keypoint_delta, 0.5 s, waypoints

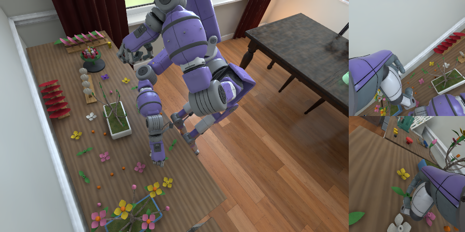R 19 883 316, 1 100 -6, 18 -6 -98, 1, tips 18 34 106, 18 57 108, 7 43 70, -10 41 62. L -85 416 495, 0 100 0, 90 0 43, 26, tips 16 -18 107, 16 -75 107, 6 -43 74, -10 -40 66. Base. Camera 923, 9 83 56, 99 -11 0

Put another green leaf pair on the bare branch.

R441434580502501498498501506t500499500i500498499m500500501r500500501 L500500500503500503495500499t500501500i500500500m500500500r500500500
